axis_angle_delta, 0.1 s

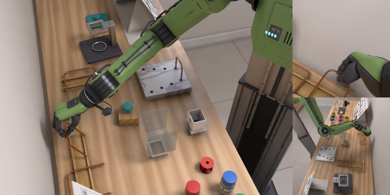R 507 -469 109, 25 -11 -96, 76 -60 26, 0, tips 16 39 125, 24 54 125, 7 53 125, -10 41 61. Base. Camera 879 163 1067, -52 -40 -76, -61 79 0

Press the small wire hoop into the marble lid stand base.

position: -2.0 1.8 3.5; rotation: -0.46 -0.89 0.02 0.5; gripper: 0.0; thumb: 0.0 0.4 -0.1; index: -0.1 -0.2 0.0; middle: 0.0 -0.2 -0.1; ring: 0.0 0.0 0.0
base: 0.0 0.0 0.0
